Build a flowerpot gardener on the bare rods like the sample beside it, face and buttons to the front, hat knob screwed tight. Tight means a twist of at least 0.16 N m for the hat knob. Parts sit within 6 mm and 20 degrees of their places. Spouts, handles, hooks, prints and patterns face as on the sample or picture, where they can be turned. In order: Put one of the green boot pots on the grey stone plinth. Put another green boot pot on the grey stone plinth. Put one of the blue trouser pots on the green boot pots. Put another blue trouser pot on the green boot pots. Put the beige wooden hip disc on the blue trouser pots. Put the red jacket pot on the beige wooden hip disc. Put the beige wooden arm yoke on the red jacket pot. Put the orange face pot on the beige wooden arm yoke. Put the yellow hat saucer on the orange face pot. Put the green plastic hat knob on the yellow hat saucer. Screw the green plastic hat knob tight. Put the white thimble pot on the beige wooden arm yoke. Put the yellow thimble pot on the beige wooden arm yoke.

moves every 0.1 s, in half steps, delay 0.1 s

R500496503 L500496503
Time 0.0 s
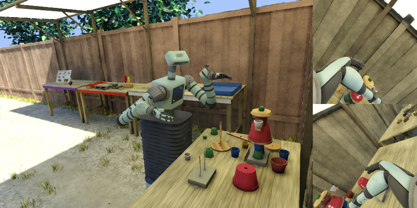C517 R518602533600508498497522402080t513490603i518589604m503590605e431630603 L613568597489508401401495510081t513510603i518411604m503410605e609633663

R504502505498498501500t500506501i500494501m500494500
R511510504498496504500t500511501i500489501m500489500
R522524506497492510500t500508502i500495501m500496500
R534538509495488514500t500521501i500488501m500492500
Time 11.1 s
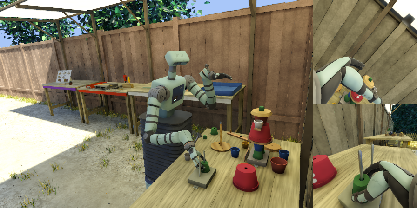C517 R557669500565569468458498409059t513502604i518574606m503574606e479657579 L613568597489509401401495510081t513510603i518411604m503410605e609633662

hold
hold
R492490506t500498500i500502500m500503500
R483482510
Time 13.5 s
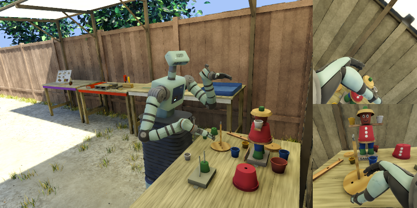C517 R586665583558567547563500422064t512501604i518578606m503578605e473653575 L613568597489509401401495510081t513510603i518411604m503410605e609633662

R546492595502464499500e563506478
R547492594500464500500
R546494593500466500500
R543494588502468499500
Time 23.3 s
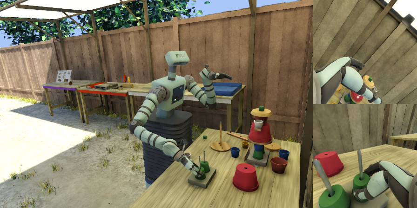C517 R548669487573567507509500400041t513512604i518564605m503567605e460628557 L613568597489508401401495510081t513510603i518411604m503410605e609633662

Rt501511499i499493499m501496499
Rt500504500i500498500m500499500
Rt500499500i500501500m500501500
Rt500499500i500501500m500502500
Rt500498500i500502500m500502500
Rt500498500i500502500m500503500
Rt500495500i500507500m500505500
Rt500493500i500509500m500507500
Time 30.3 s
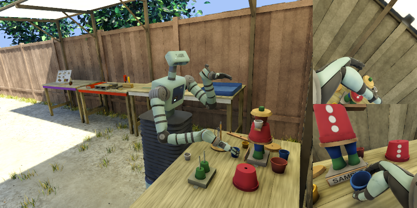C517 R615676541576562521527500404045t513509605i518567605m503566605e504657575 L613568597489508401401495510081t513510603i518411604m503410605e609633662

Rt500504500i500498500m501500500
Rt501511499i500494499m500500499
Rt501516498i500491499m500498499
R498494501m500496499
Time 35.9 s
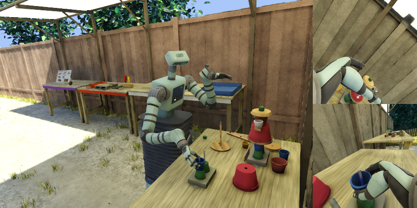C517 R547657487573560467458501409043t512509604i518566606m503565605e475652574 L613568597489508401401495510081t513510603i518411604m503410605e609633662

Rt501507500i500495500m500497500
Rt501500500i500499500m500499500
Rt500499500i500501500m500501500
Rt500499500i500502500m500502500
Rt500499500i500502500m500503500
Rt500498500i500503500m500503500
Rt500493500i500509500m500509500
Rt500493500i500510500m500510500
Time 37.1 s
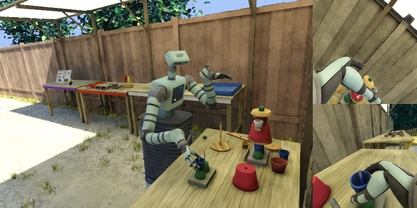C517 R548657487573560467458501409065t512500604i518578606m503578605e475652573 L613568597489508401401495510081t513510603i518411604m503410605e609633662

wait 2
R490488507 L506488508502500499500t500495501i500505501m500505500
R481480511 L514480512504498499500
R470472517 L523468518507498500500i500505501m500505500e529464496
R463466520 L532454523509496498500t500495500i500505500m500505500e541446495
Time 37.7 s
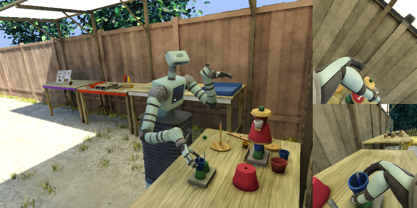C517 R544654489573560467458501409065t512500604i518578606m503578605e471652575 L616564599490512401401495509077t513506604i518416605m503415605e611629661

R469468518 L545440531513494498500t500498500i500501500m500501500e547430493
R478478514 L555430534516494498500t500488501i500507501m500504500e563412508
R488488507 L560422538516494498500t500498500i500501500m500502500e566402518
L563420541516494498500t500491501i500505501m500503500e548404512
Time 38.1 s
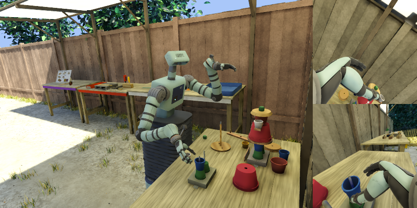C517 R539650491573560467458501409065t512500604i518578606m503578605e467650576 L626553604494522403400495505066t513499605i518421606m504419605e620616661

R500496503 L561420542518494497500t500504499i500498499m500501500
L559420539519494499500
L559420539519494499500e539400543
L559422539518494497500t500502500e549396576
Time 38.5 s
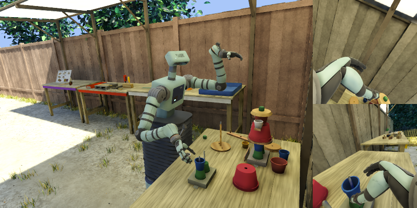C517 R538650491573560467458501409065t512500604i518578606m503578605e466650576 L642534613498537407400496500068t513501604i518420605m504420605e631589667

L561422542516492498500e538396581
L561422542517492500500e517400567
L560424538517494500500e496408538
L557428533514494499500
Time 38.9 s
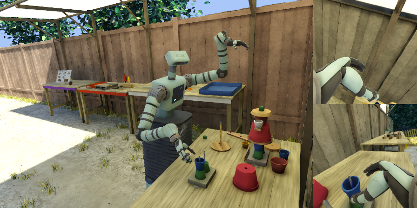C517 R539650491573560467458501409065t512500604i518578606m503578605e466650576 L654520621502548413400496495069t513501605i518420605m504420605e636571679

L546438528512494499500
L538450524510494497500
L529464519509496498500
L518478511
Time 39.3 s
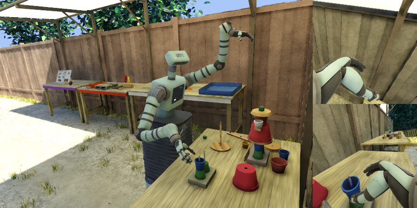C517 R538650491573560467458501409065t512500604i518578606m503578605e466650576 L664507627505557418400496492069t513501605i518420605m504420605e630552682

L509490506502498499500
L502496503
hold
hold
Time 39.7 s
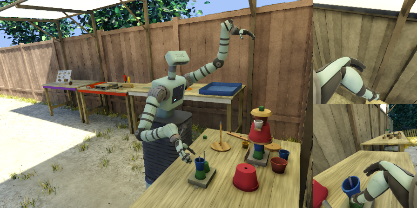C517 R539650491573560467458501409065t512500604i518578606m503578605e466650576 L666506628505558419400497491069t513501605i518420605m504420605e629550683

hold
hold
L498496507
R498496501
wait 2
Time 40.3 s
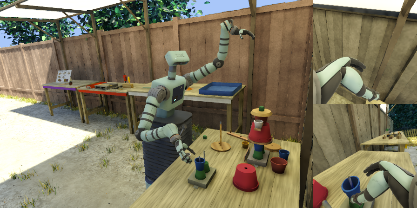C517 R538650491573560467458501409065t512500604i518578606m503578605e466650576 L665505628506558419400497491069t513501605i518420605m504420605e629550683

B500500499
B499501491
B496502475
R497496502 B493504457
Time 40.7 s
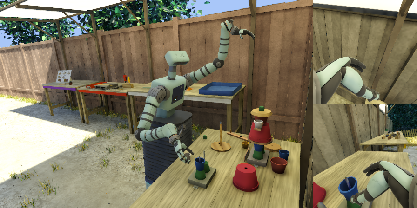C517 R535650491572560466456501410065t512500604i518578606m503578605e465650577 L665506625504558419400497493069t513501605i518420605m504420605e629550682

R495496504 B491505446
B491506443
B492505447
L504500505 B493504459
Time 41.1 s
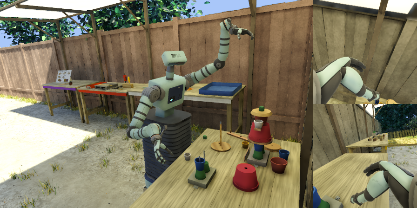C517 R499650495565560453441501419065t512500604i518578606m503578605e446650593 L651505604490558419401497511069t513501605i518420605m504420605e627550665

B496502477
B498501488
B496501481
B492501465
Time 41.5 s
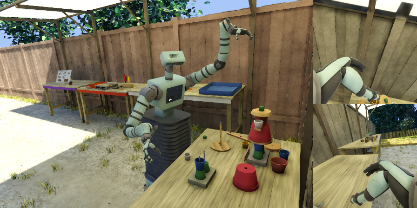C517 R490650497562560450437501422065t512500604i518578606m503578605e442650597 L647506598485558420401497516069t513501605i518420605m504420605e626550661

B489502450
B488503443
B488503445
B490502455
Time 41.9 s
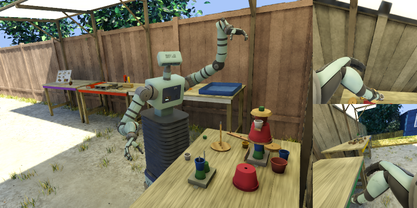C517 R459650508554560441426501433065t512500604i518578606m503578605e429650612 L630505584473558423405497531069t513501605i518420605m504420605e620550650

B494501471
B498501486
B498501485
B497502471
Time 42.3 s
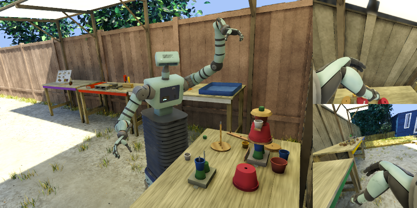C517 R444650515549560437420501440065t512500604i518578606m503578605e421650624 L621506575466558426408497539069t513501605i518420605m504420605e615550641

B496503454
B494504445
B494504444
B495503451
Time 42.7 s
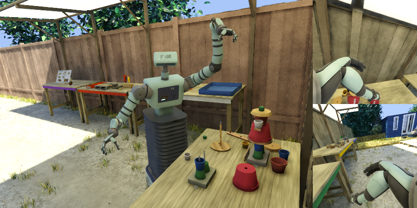C517 R418650531538560430412501453065t512500604i518578606m503578605e412650642 L602505563455558432415497553069t513501605i518420605m504420605e607550628

B497502465
B499501483
B504506487
B511516475
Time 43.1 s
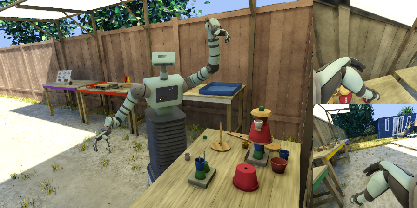C517 R408650538533560427409501459065t512500604i518578606m503578605e410650649 L594505558451558435419497559069t513501605i518420605m504420605e603550623

B519526458
B524533447
B526535443
B524532448
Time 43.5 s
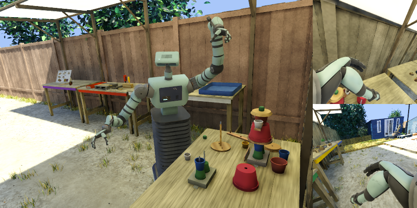C517 R402650547523560423404501472065t512500604i518578606m503578605e417650656 L590506542442558442428497569069t513501605i518420605m504420605e606550608

B518525461
B509513479
hold
hold
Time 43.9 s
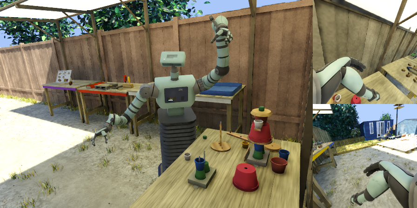C517 R399650554515560422402501481065t512500604i518578606m503578605e426650663 L586506529437558448435496576069t513501605i518420605m504420605e607550592

hold
hold
hold
hold
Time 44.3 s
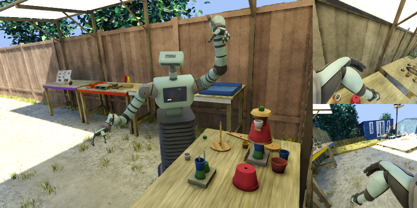C517 R398650555516560421402501481065t512500604i518578606m503578605e426650663 L584505531437558448435497576069t513501605i518420605m504420605e607550592

hold
hold
hold
L502500503
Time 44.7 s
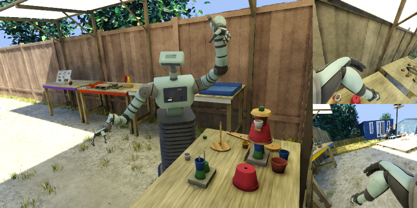C517 R398650555516560422402501481065t512500604i518578606m503578605e426650663 L584505531437558448435497576069t513501605i518420605m504420605e607550592

L512508499
L519516496500498500500
L530530490502498499500
L540542487502498499500
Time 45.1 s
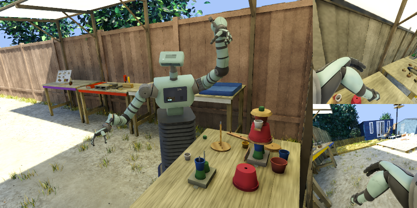C517 R398650555516560422402501481065t512500604i518578606m503578605e426650663 L586508530438558448434497575069t513501605i518420605m504420605e609552591

L554558482503496498500
L562568476502496496500
L565574474502496496500
L568576474502494496500
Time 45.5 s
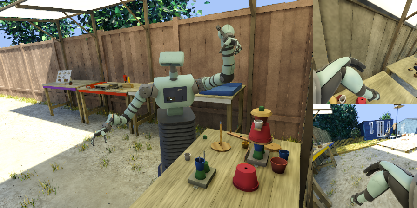C517 R399650555516560422402501481065t512500604i518578606m503578605e426650663 L598522525441560447432498573069t513501605i518420605m504420605e617563589

L568576474505494496500
L567576476505496496500
L568576477502496496500
L569576479502494496500
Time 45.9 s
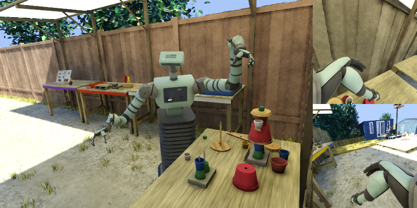C517 R399650555516560422402501481065t512500604i518578606m503578605e426650663 L615542518444563446429498570069t513501605i518420605m504420605e628581590

L570578483503494498500
L570578490502496499500e529560516
L572576499500496497500
L573576508
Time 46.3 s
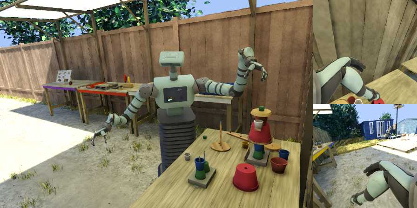C517 R399650555516560422402501481065t512500604i518578606m503578605e426650663 L631560515447565445427498568069t513501605i518420605m504420605e636594595

L573574518
L572572524
L573570531
L572570536498500501500
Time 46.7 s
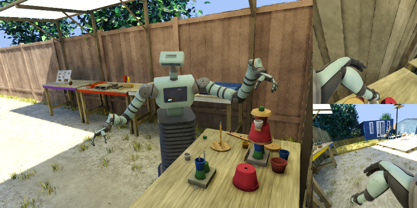C517 R399650555516560422402501481065t512500604i518578606m503578605e426650663 L645574519448565445426498568069t513501605i518420605m504420605e642604601

L571568539
L571568539e517552543
L571568539498500501500e510550540
L570570538498502501500
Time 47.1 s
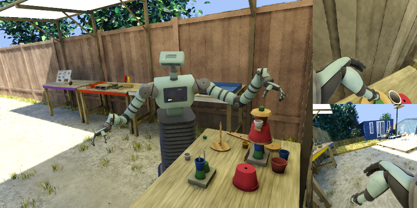C517 R399650555516560422402501481065t512500604i518578606m503578605e426650663 L661590527447564444427499568069t513501605i518420605m504420605e648617612

L570570538
L573568538500500500500
L571568539498500501500
L571568539
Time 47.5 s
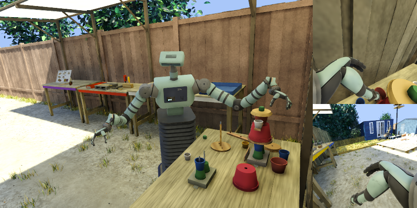C517 R399650555516560422402501481065t512500604i518578606m503578605e426650663 L677606536446563444427499569069t513501605i518420605m504420605e650626622

L571568539498500501500e501520522
L570568538
L569570536
L565572534499500498500
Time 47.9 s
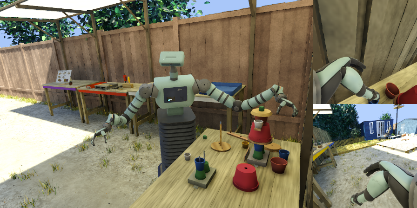C517 R399650555516560422402501481065t512500604i518578606m503578605e426650663 L692622544445561443428499569069t513501605i518420605m504420605e651630628

L551582522499498498500
L532590506500494500500
L500590483502490499500
L471586464502486496500
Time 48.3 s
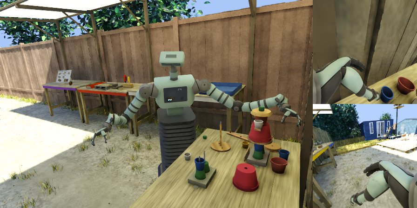C517 R399650555516560422402501481065t512500604i518578606m503578605e426650663 L702641547446560441426499567069t513501605i518420605m504420605e651632630

L453574453504486495500
L445562449503488498500
L449550455503490498500e453530477
L458540464503490498500e459522478
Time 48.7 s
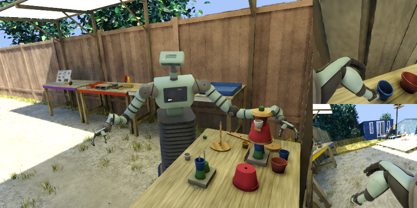C517 R399650555516560422402501481065t512500604i518578606m503578605e426650662 L692658536453563438420499560069t513501605i518420605m504420605e642640628

L471530474
L481518484499496498500
L491506494
hold
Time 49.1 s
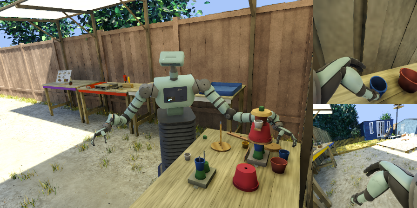C517 R399650555516560422402501481065t512500604i518578606m503578605e426650663 L687664531457564437417500556069t513501605i518420605m504420605e636644625

L500496503
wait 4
L498496501
hold
hold
hold
L496502495
L492512489
